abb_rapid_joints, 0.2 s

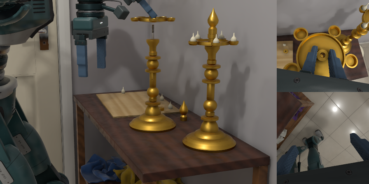R joints 95 95 -89 129 -86 95 -127, 301 -389 1020, 1 0 -100, -33 -94 -1, 110. L joints 105 37 -90 119 65 -83 80, 492 92 1120, 64 -6 -77, -8 -100 1, 24. Torso joints 424. Base. Camera 341 -1462 1199, 6 97 -22, 100 -7 0
T_ROB_R: MoveAbsJ [95.0,95.5,-88.5,129.1,-86.2,94.9,-126.9], vmax, fine, tool0;
T_ROB_R: g_MoveTo 110.0;
T_ROB_L: MoveAbsJ [105.0,36.9,-90.5,119.4,65.4,-82.9,80.0], vmax, fine, tool0;
T_ROB_L: g_MoveTo 23.7;
Set_torso [424.1];
Set_base [0.0,0.0,0.0];

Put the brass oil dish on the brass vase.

T_ROB_R: MoveAbsJ [95.0,95.5,-88.5,129.2,-86.2,95.0,-126.8], vmax, fine, tool0;
T_ROB_L: MoveAbsJ [104.8,38.1,-90.5,119.9,65.1,-83.3,80.3], vmax, fine, tool0;
T_ROB_L: g_MoveTo 0.4;
Set_base [-0.1,0.1,0.0];
